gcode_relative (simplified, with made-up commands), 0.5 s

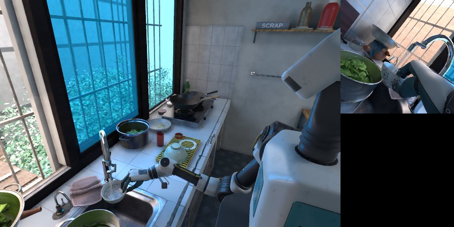R 592 -137 115, 52 40 -76, 60 47 65, 0, tips 14 39 124, 24 52 125, 6 54 125, -10 43 56, -22 42 51. Base. Camera 139 383 819, 36 -84 -41, -92 -40 2

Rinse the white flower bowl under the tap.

G91 G1 X0.8 Y10.2 Z0.2
